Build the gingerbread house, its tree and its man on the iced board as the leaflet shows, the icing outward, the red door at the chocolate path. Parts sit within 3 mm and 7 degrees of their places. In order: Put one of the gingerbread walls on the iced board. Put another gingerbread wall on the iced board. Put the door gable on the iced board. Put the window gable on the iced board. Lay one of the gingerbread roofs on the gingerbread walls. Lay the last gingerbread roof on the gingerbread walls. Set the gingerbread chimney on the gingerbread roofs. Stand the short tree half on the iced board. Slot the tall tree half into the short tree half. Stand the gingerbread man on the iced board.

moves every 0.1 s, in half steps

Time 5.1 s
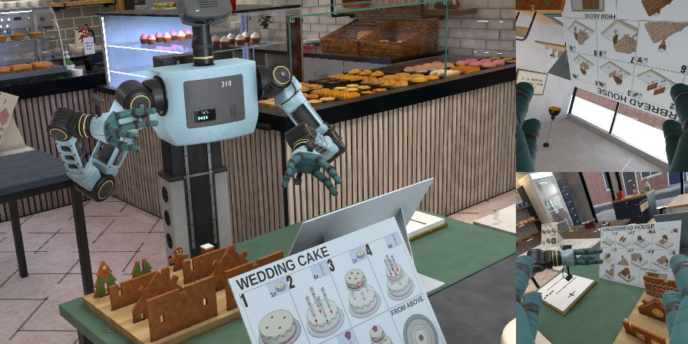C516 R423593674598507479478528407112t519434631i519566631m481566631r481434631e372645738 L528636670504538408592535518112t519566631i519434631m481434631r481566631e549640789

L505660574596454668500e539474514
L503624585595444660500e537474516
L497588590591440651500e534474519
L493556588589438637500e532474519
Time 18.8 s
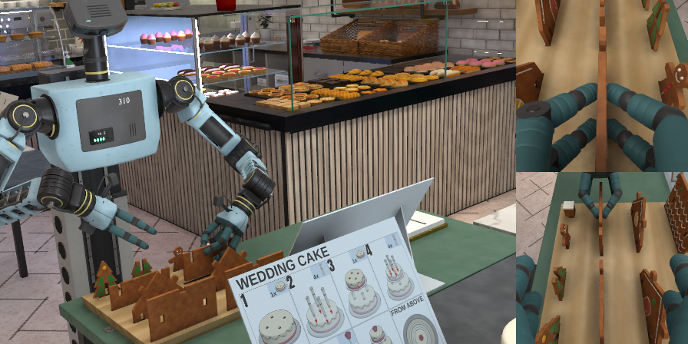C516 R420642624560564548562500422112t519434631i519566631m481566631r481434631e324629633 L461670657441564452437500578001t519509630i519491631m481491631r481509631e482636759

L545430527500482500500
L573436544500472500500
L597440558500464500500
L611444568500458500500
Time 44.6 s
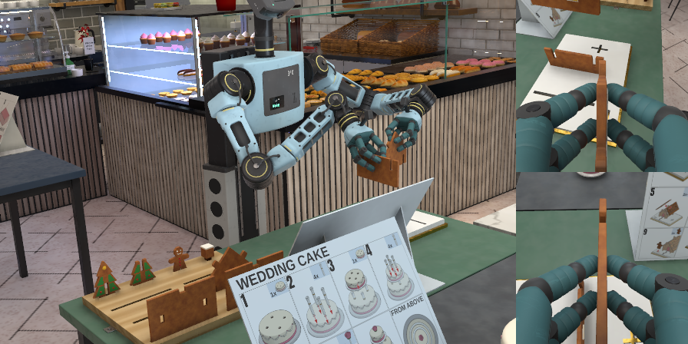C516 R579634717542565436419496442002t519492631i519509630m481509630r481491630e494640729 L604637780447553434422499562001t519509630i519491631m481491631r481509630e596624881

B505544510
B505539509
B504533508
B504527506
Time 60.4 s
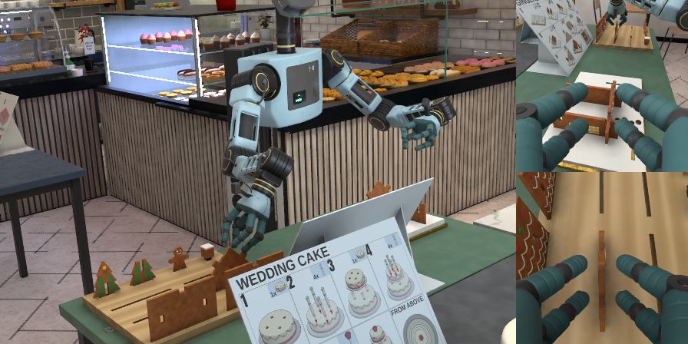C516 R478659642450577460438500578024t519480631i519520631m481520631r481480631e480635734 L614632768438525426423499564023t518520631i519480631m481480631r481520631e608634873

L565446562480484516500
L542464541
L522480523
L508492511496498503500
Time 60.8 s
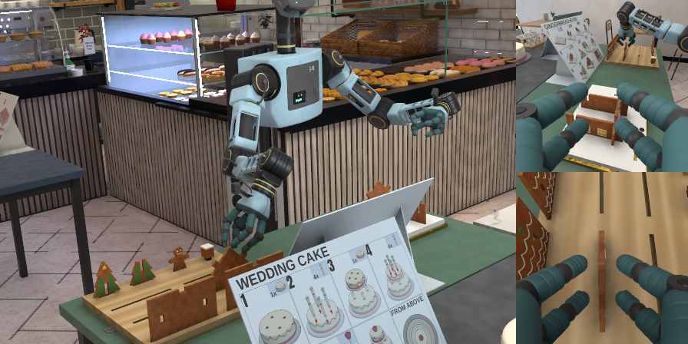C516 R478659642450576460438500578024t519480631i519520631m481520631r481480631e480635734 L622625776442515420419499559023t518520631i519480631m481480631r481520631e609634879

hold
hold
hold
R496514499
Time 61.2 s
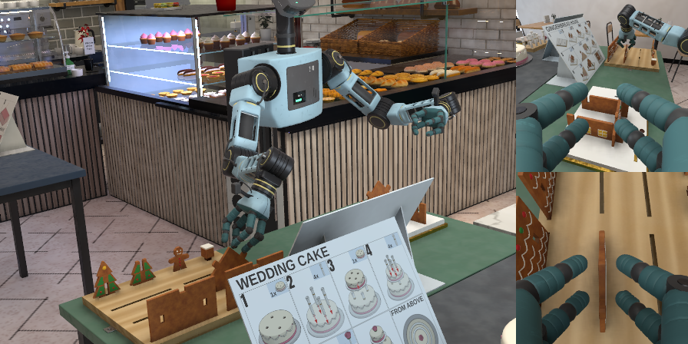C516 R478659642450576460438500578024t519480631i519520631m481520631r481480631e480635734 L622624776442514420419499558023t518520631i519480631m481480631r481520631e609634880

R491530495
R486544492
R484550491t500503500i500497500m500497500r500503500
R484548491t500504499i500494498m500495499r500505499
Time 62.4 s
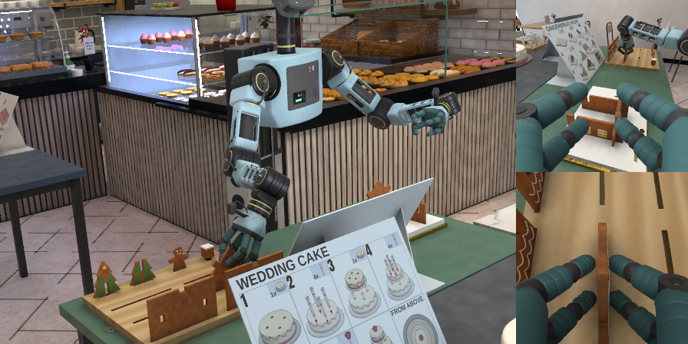C516 R475671639450576460438500578010t519487631i519513631m481513631r481487631e481635734 L622624776442514420419499558023t518520631i519480631m481480631r481520631e609634879

Rt500506500i500495500m500495500r500505500
Rt500506500i500495500m500495500r500505500
Rt500500499i500499500m500499500r500505500
Rt500504497i500494497m500494497r500505497
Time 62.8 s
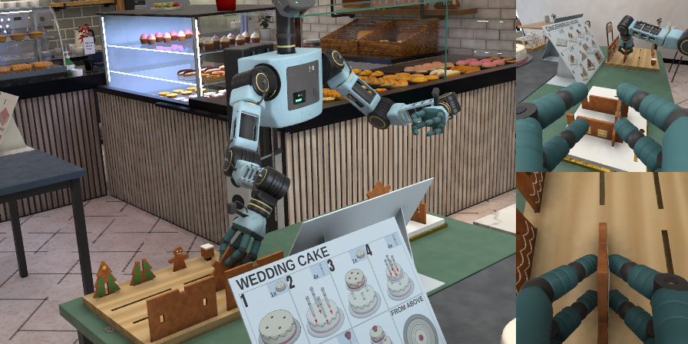C516 R475671639450576460438500578005t519490632i519511632m481511632r481491632e481635734 L622624776442514420419499558023t518520631i519480631m481480631r481520631e609634879

Rt500509496i500486494m500487494r500512494
Rt500514494i500480490m500480490r500518490
Ri500480490m500480490r500519490
hold
hold
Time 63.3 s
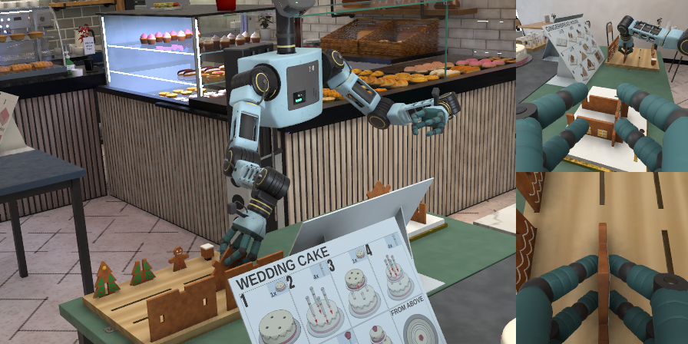C516 R475671639450576460438500578001t519492631i519510631m481509631r481492631e481635734 L622624776442514420419499558023t518520631i519480631m481480631r481520631e609634879

R499474504
R501452504
R505436507500496500500e489490494
R515434514500490500500
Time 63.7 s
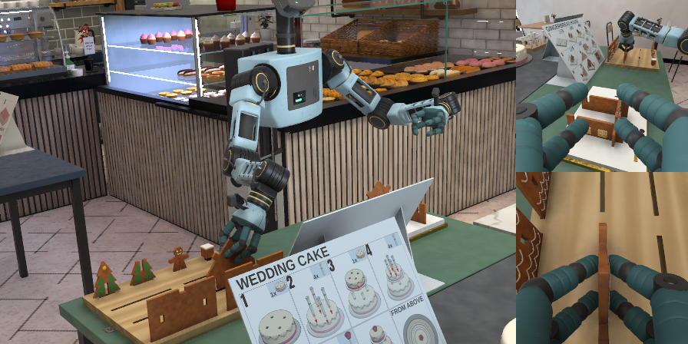C516 R475665639450577459437500578001t519492631i519510631m481509631r481492631e481635734 L622624776442514420419499558023t518520631i519480631m481480631r481520631e609634879

R531446525500476500500
R549462536500464500500
R563476546500454500500
R568484551500448500500
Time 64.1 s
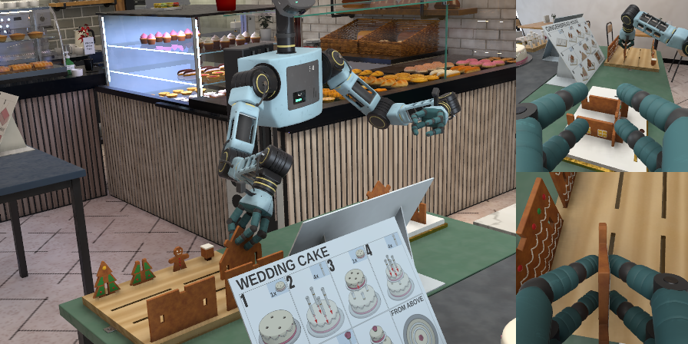C516 R483659644458576451424500565001t519492631i519510631m481509631r481492631e477637738 L622624776442514420419499558023t518520631i519480631m481480631r481520631e608634880

R570488553500446500500
R570488553500446500500e469524544
R570488553500446500500e470518540
R572490552502446500500e470514536
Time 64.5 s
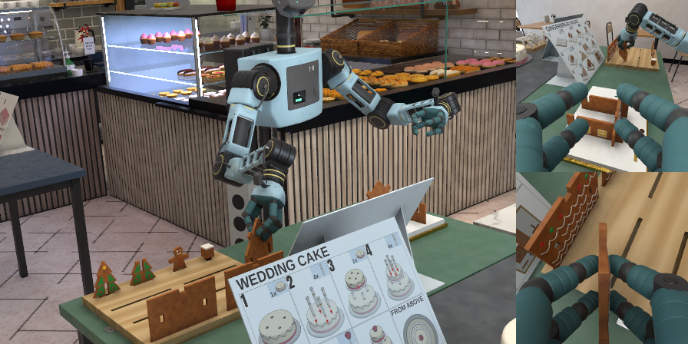C516 R494657651473576441409500541001t519492631i519510631m481509631r481492631e472642745 L622624776442514420419499558023t518520631i519480631m481480631r481520631e608634879

R572490551502446500500 L500498502
R572490551502444500500
R572488551500444498500
R572488551500444498500
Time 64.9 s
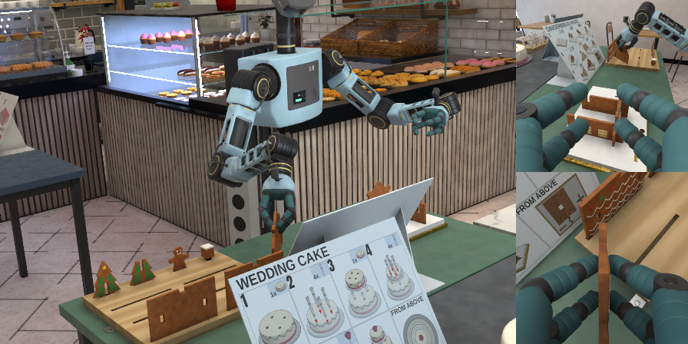C516 R505656659491577436401500513001t519492631i519510631m481509631r481492631e468643750 L623624776442514420419499558023t518520631i519480631m481480631r481520631e609634879

R572488551500446498500i500480489r500518491e477502520
R572490551500446498500e476498514
R572490551500446500500
R571490549500444500500
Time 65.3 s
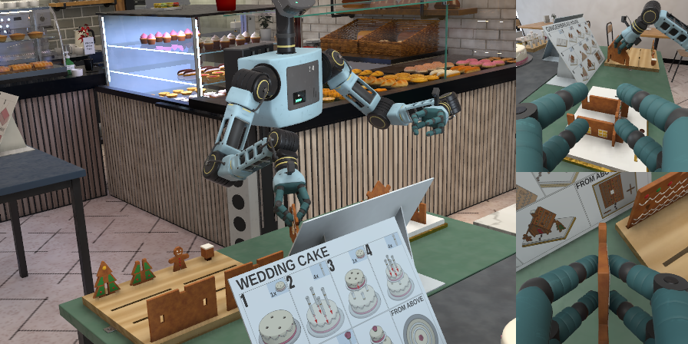C516 R517654666510576436401499485001t519492631i519509631m481509631r481492631e465644753 L623624776442514420419499558023t518520631i519480631m481480631r481520631e609634879

R571488549500444500500
R571488549502444498500
R571490549502444498500
R571488549502444498500
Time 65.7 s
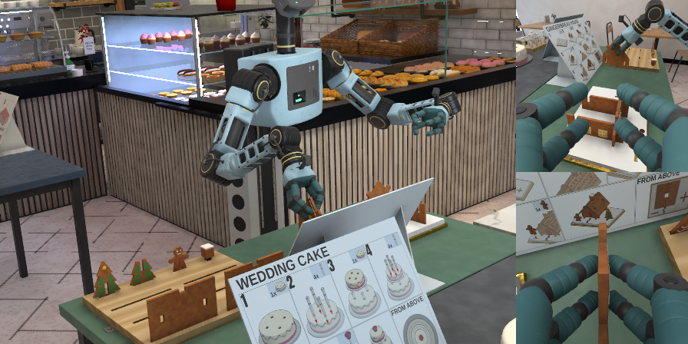C516 R528653674528577442410500457001t519492631i519509631m481509631r481492631e463643754 L623624776442514420419499558023t518520631i519480631m481480631r481520631e609634879

R571488549500444498500e490488488
R571488549500446500500
R571488549500446500500
R571488547500446500500
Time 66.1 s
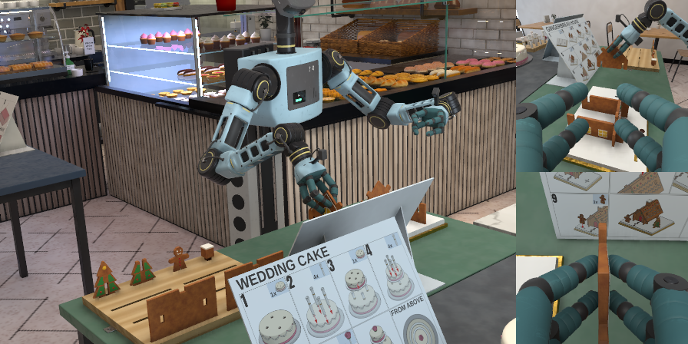C516 R539651681542577452426499433001t519492631i519509631m481509631r481492631e462641752 L623624776442514420419499558023t518520631i519480631m481480631r481520631e609634879

R571488547500444498500
R571488547502444498500
R573490546502444498500
R573488546500444498500
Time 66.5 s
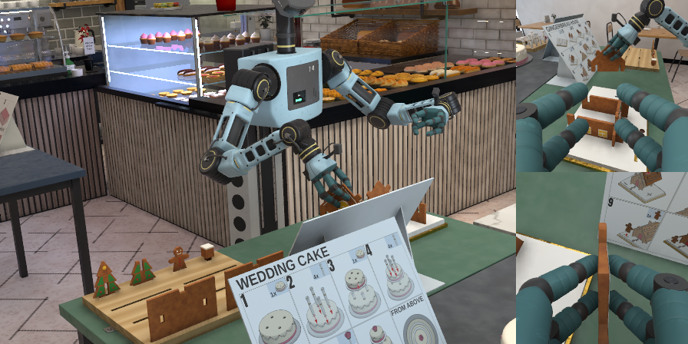C516 R551650689554577467448500414001t519492631i519509631m481509631r481492631e463640747 L623624776442514420419499558023t518520631i519480631m481480631r481520631e609634879

R573488546500444498500
R573488546500444498500
R573488546500446498500
R573488546500446500500
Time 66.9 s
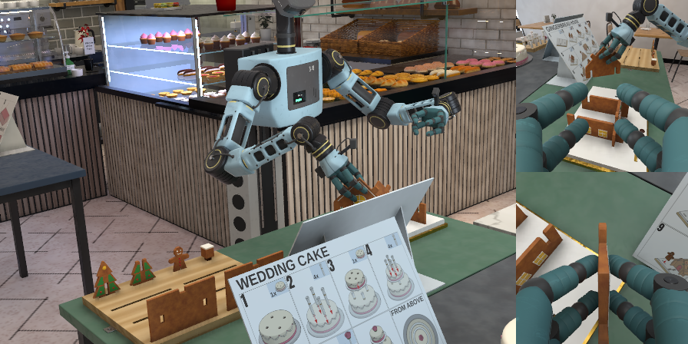C516 R562649696562577484475500403001t519492631i519509631m481509631r481492631e467638742 L623624776442514420419499558023t518520631i519480631m481480631r481520631e609634879

R573488546500446500500
R573486546502444500500
R573486546502444498500
R573486546502444498500
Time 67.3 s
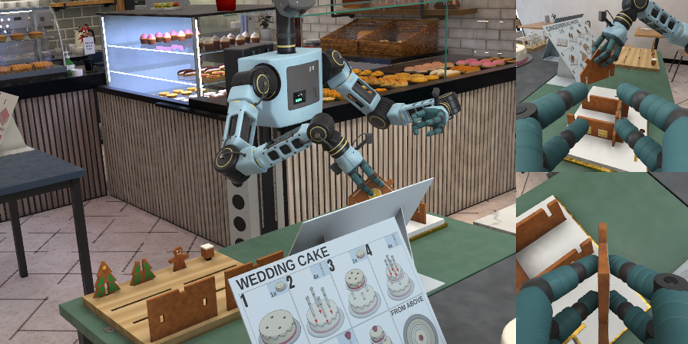C516 R573647703564577502504500400001t519492631i519509631m481509631r481492631e475635736 L623624776442514420419499558023t518520631i519480631m481480631r481520631e609634879

R575488546500446498500t500511495m500481490
R575486546500446498500
R575488546500446498500
R573488546500446498500
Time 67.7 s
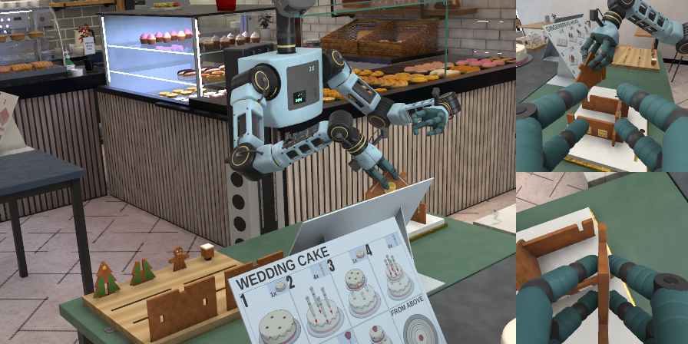C516 R585646711561577521532500405001t519492631i519509631m481509631r481492631e487633732 L623624776442514420419499558023t518520631i519480631m481480631r481520631e609634879

R573490546500446500500
R571494547500448500500
R562506540500454500500
R550520532500464498500
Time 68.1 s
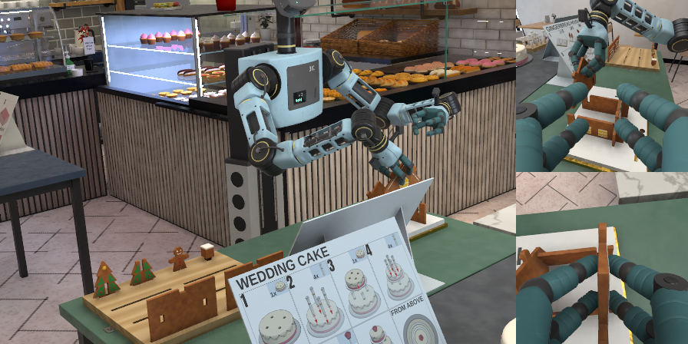C516 R596646717553577536556501417001t519492631i519509631m481509631r481492631e501630730 L623624776442514420419499558023t518520631i519480631m481480631r481520631e609634879

R530520521500476498500
R514514512
hold
hold
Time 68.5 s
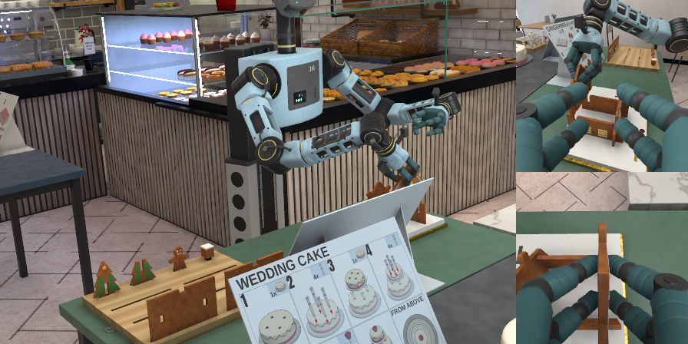C516 R599648719550576541563500422001t519492631i519509631m481509631r481492631e505629730 L623624776442514420419499558023t518520631i519480631m481480631r481520631e609634880

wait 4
R498498500
hold
hold
R498510500
R498524502498502498500
R498536502
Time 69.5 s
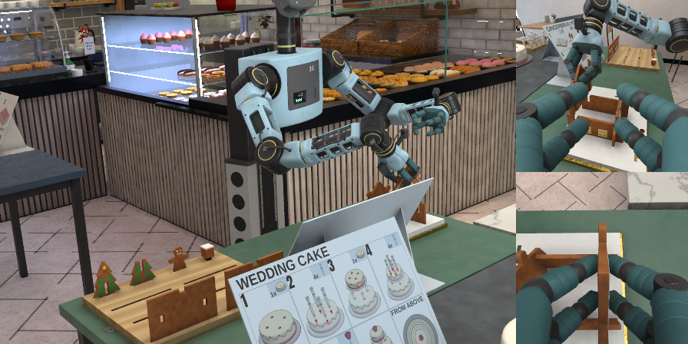C516 R599649719550576540562500422001t519492631i519509631m481509631r481492631e505629730 L623624776442514420419499558023t518520631i519480631m481480631r481520631e609634879

R496542503
R496544503
R498546502
R498546502
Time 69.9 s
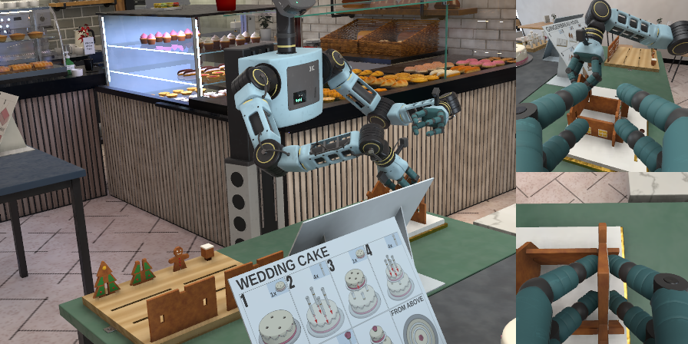C516 R598656719551576539562499421001t519492631i519509631m481509631r481492631e504632732 L623624776442514420419499558023t518520631i519480631m481480631r481520631e609634879

R498546500
R498542500
R498538502
R498530502
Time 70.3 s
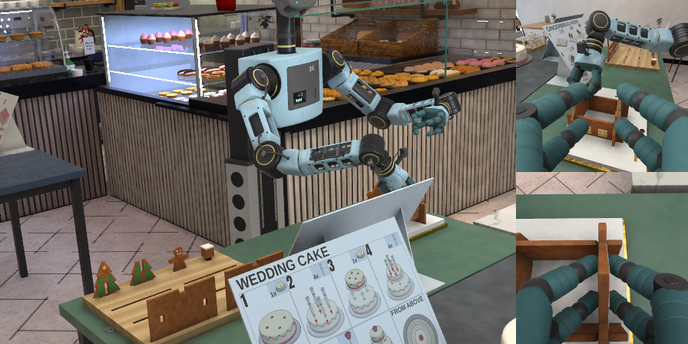C516 R599663719551576539562499421001t519492631i519509631m481509631r481492631e503633733 L623624776442514420419499558023t518520631i519480631m481480631r481520631e609634879

R498522502
R498514500
hold
hold
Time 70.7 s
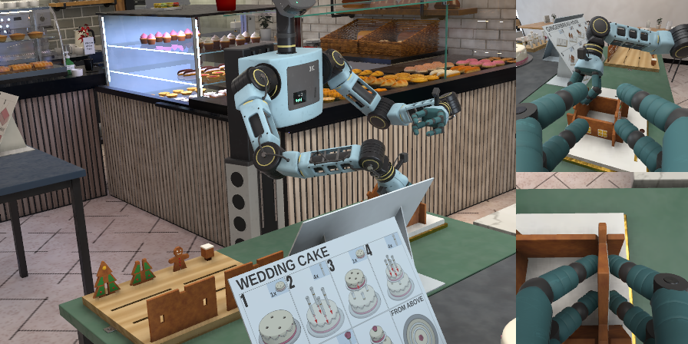C516 R599666719551576539562499421001t519492631i519509631m481509631r481492631e503634734 L623624776442514420419499558023t518520631i519480631m481480631r481520631e609634879

hold
Rt500508497i500484492m500485493r500514493
Rt500503499i500494498m500495498r500505498
Rt500499500i500501500m500501500r500499500
Rt500497500i500503500m500503500r500497500
R498500502t500495500i500505500m500505500r500495500
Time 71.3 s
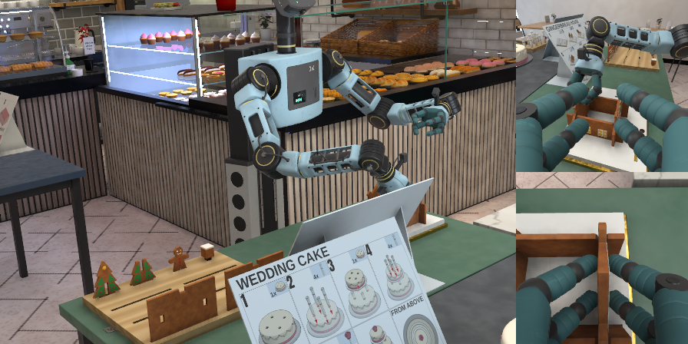C516 R598666719551576539562499421006t519489631i519512631m481512631r481489631e503634734 L623624776442514420419499558023t518520631i519480631m481480631r481520631e609634879

Rt500491500i500508500m500508500r500492500
Rt500493500i500506500m500506500
Rt500496500i500503500r500496500
R496494501t500497500i500503500m500503500r500496500
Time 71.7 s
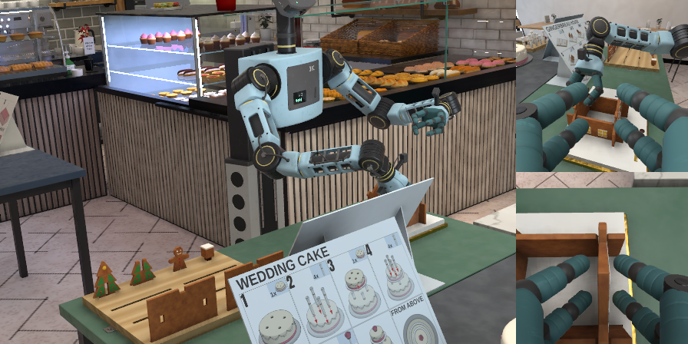C516 R598667719551576539562499421020t519482631i519518631m481518631r481482631e503634734 L623624776442514420419499558023t518520631i519480631m481480631r481520631e609634879

R491476495
R484454491m500502500
R475432484
R464422478
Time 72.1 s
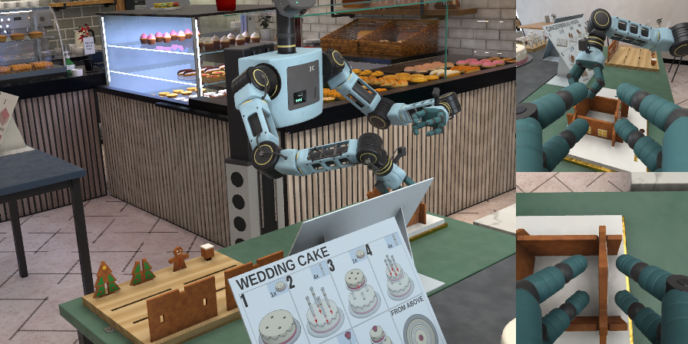C516 R596660718551576539562499421024t519480631i519520631m481520631r481480631e502633733 L623624776442514420419499558023t518520631i519480631m481480631r481520631e609634879

R443428465
R423442454
R403458444502500502500
R389468436
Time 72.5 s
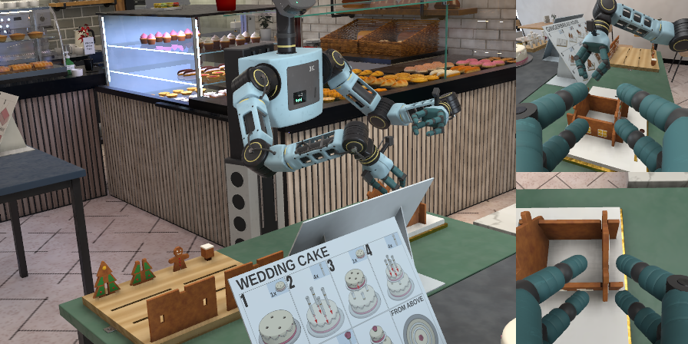C516 R585651710551576539561499421024t519480631i519520631m481520631r481480631e496630729 L623624776442514420419499558023t518520631i519480631m481480631r481520631e609634879

R383474433
R379478432
R381480433500500502500
R385480437
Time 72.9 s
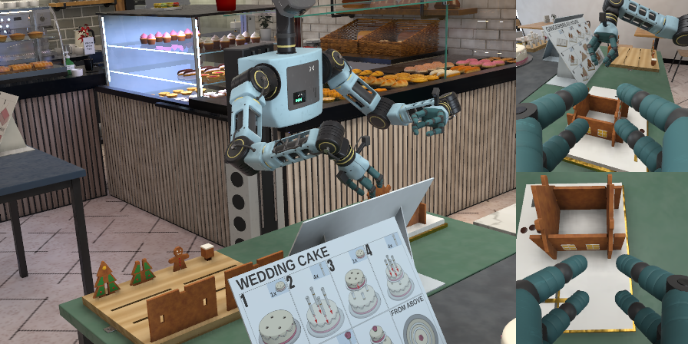C516 R567648700551576539561500421024t519480631i519520631m481520631r481480631e484627727 L623624776442514420419499558023t518520631i519480631m481480631r481520631e609634879

R401482446
R419486457
R449492472500500502500
R471496487
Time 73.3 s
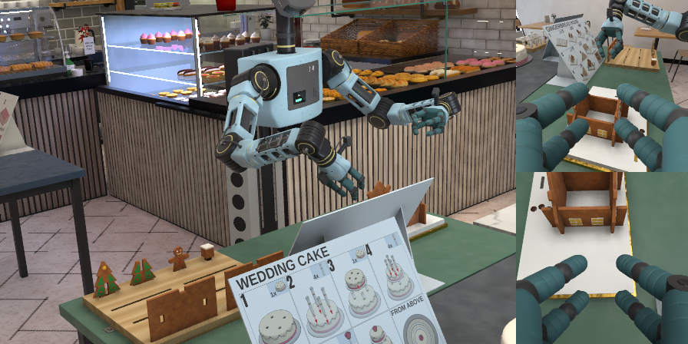C516 R555646693551577540561500421024t519480631i519520631m481520631r481480631e477624725 L623624776442514420419499558023t518520631i519480631m481480631r481520631e609634879

hold
R496498501
hold
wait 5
R499498504 B500498500
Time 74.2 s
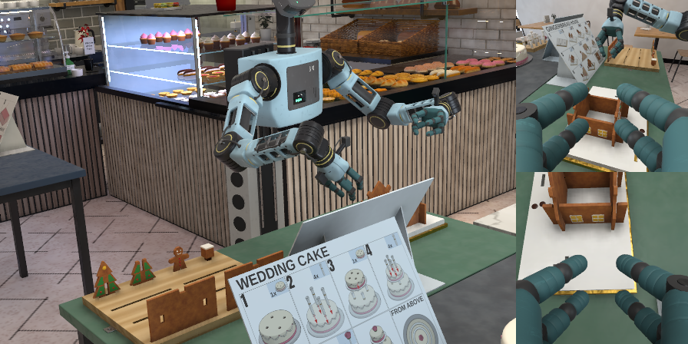C516 R554646692550577540561501421024t519480631i519520631m481520631r481480631e477624725 L623624776442514420419499558023t518520631i519480631m481480631r481520631e609634879

B499492500
B498483501
B498474501
B497465501
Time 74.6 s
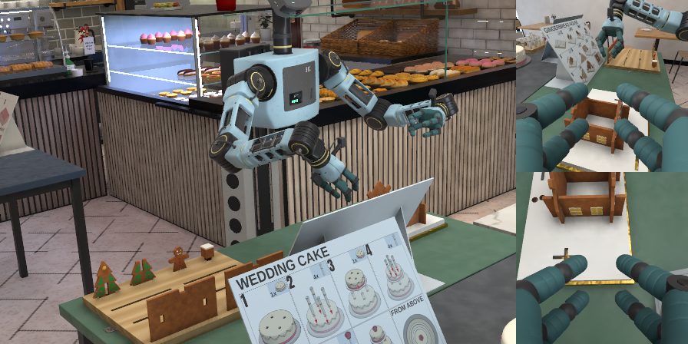C516 R550645687550577539561500421024t519480631i519520631m481520631r481480631e473624721 L618624771442514420419499558023t518520631i519480631m481480631r481520631e604634875

R495502497 B496458501
B495451501
B495445501
B494439501
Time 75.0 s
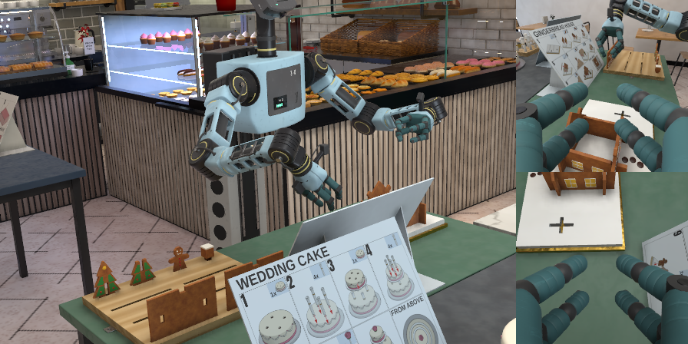C516 R536645672550577540562501421024t519480631i519520631m481520631r481480631e460624706 L604624755442514419419499558023t518520631i519480631m481480631r481520631e591634861

B494436502
B494434502
B494433502
B493432502
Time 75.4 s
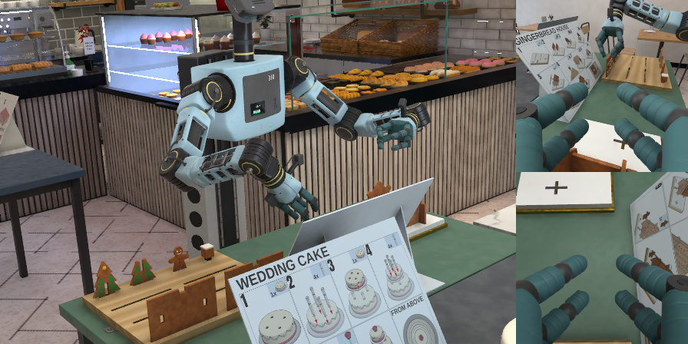C516 R519646651550577540562501422024t519480631i519520631m481520631r481480631e443624686 L586624735443514419418499558023t518520631i519480631m481480631r481520631e574634841

B494434502
B494437502
B494441501
B494446501
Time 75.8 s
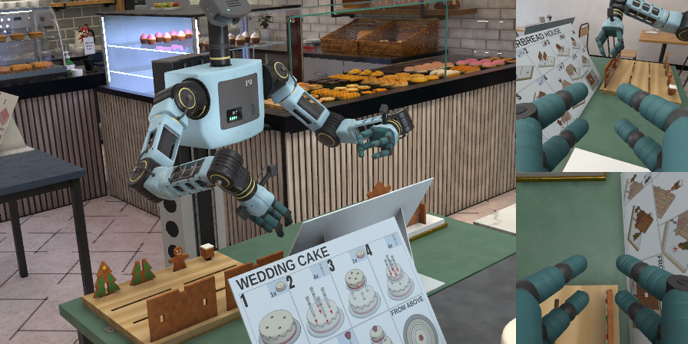C516 R503646631550577540562501422024t519480631i519520631m481520631r481480631e426624665 L569624716443514419418499557023t518520631i519480631m481480631r481520631e556634822

B496452501
B497459501
B497467501
B497475501
